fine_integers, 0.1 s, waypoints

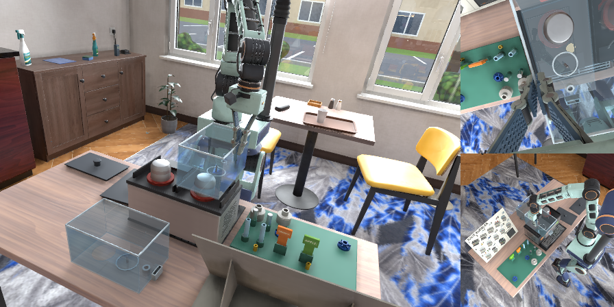R 402 186 313, 0 -3 -100, 0 -100 3, 2. Base. Camera 1190 428 691, -85 -29 -44, -37 92 11
40183,18589,31329,31126,-52,55,248,0,0,0

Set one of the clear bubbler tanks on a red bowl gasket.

40183,18589,29129,31016,-46,41,0,64,-81,0
